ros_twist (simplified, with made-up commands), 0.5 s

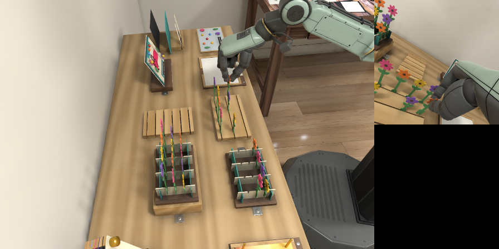R 568 34 126, 12 2 -99, 99 7 12, 0, tips 20 47 148, 24 62 150, 8 52 82, -13 49 73. Base. Camera 532 702 658, 18 -63 -75, -98 -21 -6

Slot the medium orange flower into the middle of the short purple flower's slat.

twist: {linear: {x: -0.108, y: 0.147, z: 0.085}, angular: {x: 0.01, y: 0.00, z: 0.01}}
gripper: {position: 0.000}
thumb: {thumb_x: 0.000, thumb_y: 0.000, thumb_z: 0.000}
index: {index_x: 0.000, index_y: 0.000, index_z: 0.000}
middle: {middle_x: 0.000, middle_y: 0.002, middle_z: -0.010}
ring: {ring_x: 0.000, ring_y: 0.004, ring_z: -0.009}
cmd_vel: {linear: {x: 0.000, y: 0.000}, angular: {z: 0.000}}
